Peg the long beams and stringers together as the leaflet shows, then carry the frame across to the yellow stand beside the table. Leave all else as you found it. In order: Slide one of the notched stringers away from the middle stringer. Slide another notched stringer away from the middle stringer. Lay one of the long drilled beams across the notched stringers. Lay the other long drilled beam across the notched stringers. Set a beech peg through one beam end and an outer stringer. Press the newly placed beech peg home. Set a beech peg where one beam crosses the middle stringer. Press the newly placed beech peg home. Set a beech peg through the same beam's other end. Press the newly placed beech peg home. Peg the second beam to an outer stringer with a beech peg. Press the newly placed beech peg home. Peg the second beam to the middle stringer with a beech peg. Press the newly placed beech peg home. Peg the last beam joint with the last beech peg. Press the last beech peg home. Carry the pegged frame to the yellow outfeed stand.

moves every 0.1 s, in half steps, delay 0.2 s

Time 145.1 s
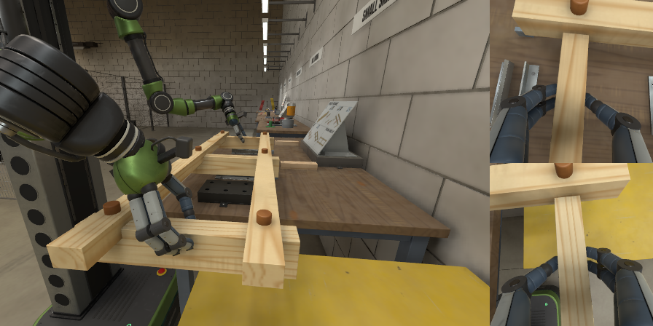C517 R483550314547588496491500400032t500477644i512526646m488526646e391504356 L502550522547588496491500400032t500523645i512474646m488474646e404504495

B500492500
B500492500
B500491500
Rt500524490 B500490500
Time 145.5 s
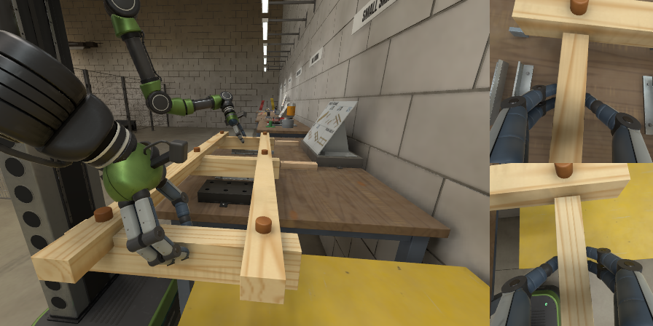C517 R483550311547588496491500400032t500477644i512526646m488526646e390504353 L501551519547588496492500400032t500523645i512474646m488474646e404504492

B500490500
B500490500
B500489500
B500489500
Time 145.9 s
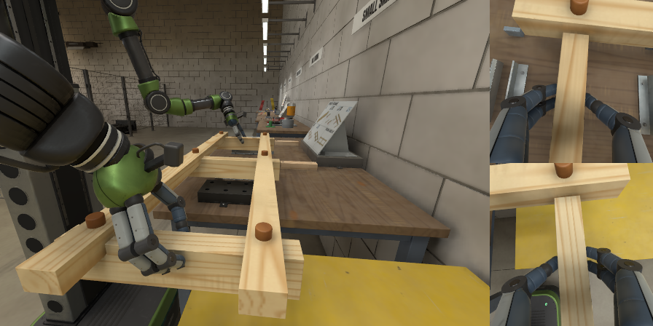C517 R482550306547588496491500400032t500477645i512526646m488526646e390504349 L501550514547588496491500400032t500523645i512474646m488474646e403504488

B500489500
B500489499
B500489500
R496492499 B500489500
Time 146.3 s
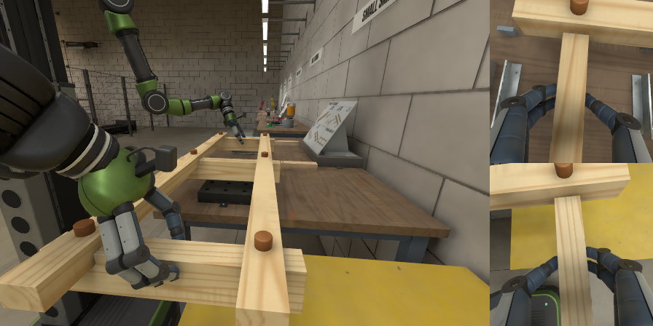C517 R482550302547588496491500400032t500477645i512526646m488526646e390504344 L501551510547588496491500400032t500523645i512474646m488474646e403504483

B500489500
B500490499
B500491500
B500491500
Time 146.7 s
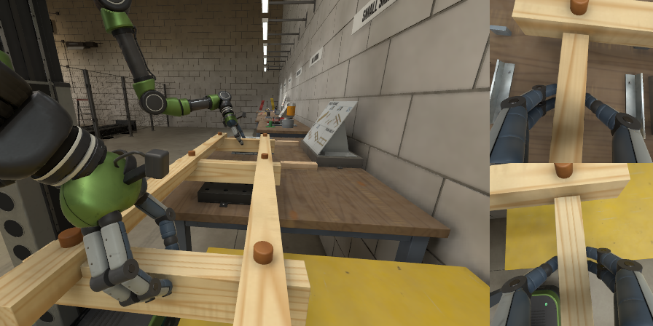C517 R481550297547588496491500400032t500477645i512526646m488526646e389504340 L500550505547588496491500400032t500523645i512474646m488474646e403504478

B500492500
B500493500
B500494500
B500494500
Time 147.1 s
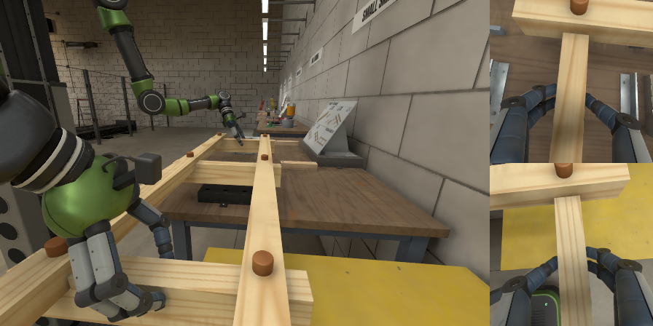C517 R481550293547588496491500400032t500477645i512526646m488526646e389504337 L500550502547588496491500400032t500523645i512474646m488474646e402504475

B500495500
B500496500
hold
hold
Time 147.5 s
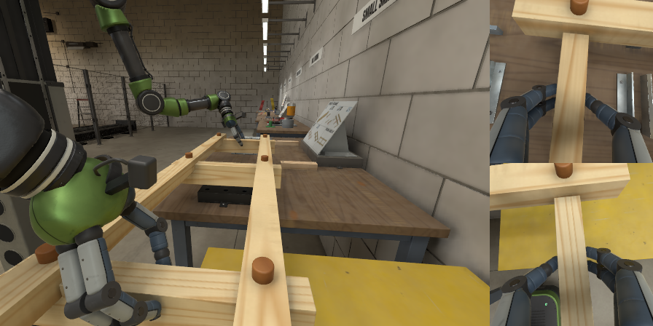C517 R481550291547588496491500400032t500477645i512526646m488526646e389504334 L500550499547588496491500400032t500523645i512474646m488474646e402504473

B500499500
hold
B500498500
B500497500
